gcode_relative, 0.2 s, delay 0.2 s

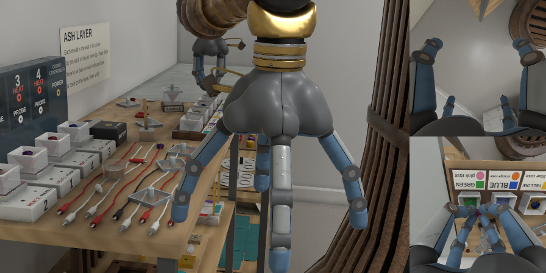R 426 -528 86, 0 0 -100, 79 61 1, 15, tips 0 -17 178, 18 -1 178, 0 18 178, -16 0 178. L 335 653 140, 0 0 -100, 0 -100 0, 195, tips 0 110 179, 110 0 179, 0 -110 179, -110 0 179. Camera 407 1224 399, 2 -96 -27, -100 -2 3

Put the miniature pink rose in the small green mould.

T1 G91 G1 X-1.1 Y-1.1 Z-12.9 A0.0 B0.0 C0.0 S0.4
